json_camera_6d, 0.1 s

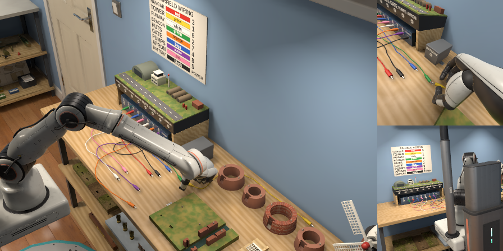R 1 225 1676, -25 68 69, 54 -50 68, 11, tips 24 44 154, 25 89 157, 9 62 105, -14 57 93, -30 55 84. Base. Camera 1181, 0 -81 -59
{"arm": {"position": [0.001, 0.225, 1.676], "rotation": [-0.805, -0.541, 0.244, 0.540, -0.496, 0.680], "gripper": 0.011, "thumb": [0.024, 0.044, 0.154], "index": [0.025, 0.089, 0.157], "middle": [0.009, 0.062, 0.105], "ring": [-0.014, 0.057, 0.093], "little": [-0.030, 0.055, 0.084]}, "base": [0.000, 0.000, 0.000]}

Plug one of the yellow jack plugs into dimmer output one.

{"arm": {"position": [0.003, 0.227, 1.676], "rotation": [-0.809, -0.537, 0.240, 0.533, -0.498, 0.684], "gripper": 0.006, "thumb": [0.024, 0.048, 0.154], "index": [0.025, 0.084, 0.157], "middle": [0.009, 0.063, 0.105], "ring": [-0.014, 0.057, 0.093], "little": [-0.030, 0.055, 0.084]}, "base": [0.000, 0.000, -0.001]}
